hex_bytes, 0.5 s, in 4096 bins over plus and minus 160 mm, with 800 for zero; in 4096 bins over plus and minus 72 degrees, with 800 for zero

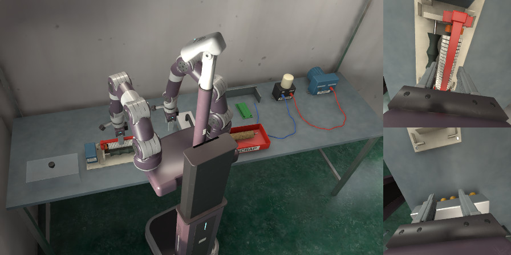R -33 1404 1268, -1 100 0, -27 0 96, 55. L -299 1467 1204, 0 100 0, -27 0 96, 50. Base. Camera 2411, 5 75 67, 100 -7 0

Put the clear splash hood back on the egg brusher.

7FE7FC7FF8008008006B59F075C4B2800800800788800800800
